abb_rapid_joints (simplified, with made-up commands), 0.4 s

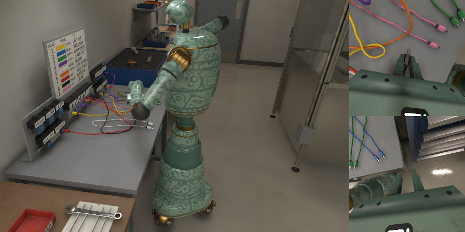R joints 64 146 -120 138 87 -14 -15, 106 -482 153, 49 0 -87, 1 -100 0, 26. L joints 38 36 -71 121 66 -80 23, 325 35 59, 13 -46 -88, -96 -27 -1, 16. Torso joints 420. Base. Camera -84 1515 827, 9 -88 -47, -99 -13 5
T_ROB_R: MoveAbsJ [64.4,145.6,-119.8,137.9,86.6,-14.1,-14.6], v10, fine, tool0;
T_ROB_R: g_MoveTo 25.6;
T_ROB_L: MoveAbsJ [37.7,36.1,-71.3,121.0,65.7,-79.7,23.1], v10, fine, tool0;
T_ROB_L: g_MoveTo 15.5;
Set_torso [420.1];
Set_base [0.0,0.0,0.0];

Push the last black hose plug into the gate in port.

T_ROB_R: MoveAbsJ [64.4,145.7,-119.9,138.0,86.5,-14.1,-14.5], v10, fine, tool0;
T_ROB_L: MoveAbsJ [54.0,31.9,-71.5,118.6,87.6,-109.7,65.4], v300, fine, tool0;
T_ROB_L: g_MoveTo 0.0;
Set_base [0.1,0.0,0.0];
